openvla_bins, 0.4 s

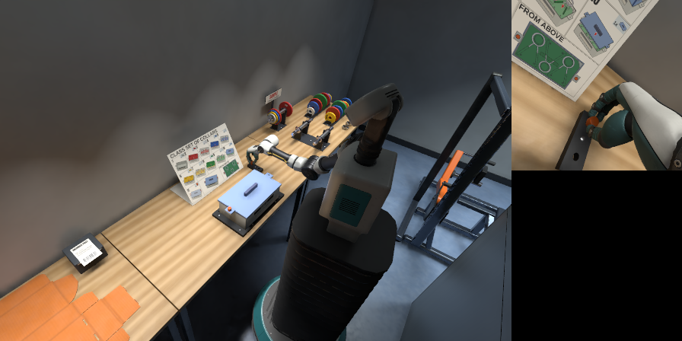R -22 -56 1671, -8 74 67, -79 -46 41, 11, tips 15 33 124, 24 59 125, 6 59 125, -10 41 57, -21 40 52. Base. Camera 1099, 5 -75 -65

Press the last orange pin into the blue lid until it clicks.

131 79 84 128 128 128 0 128 128 128 128 128 128 128 128 128 127 130 127 128 129 127 128 128 128
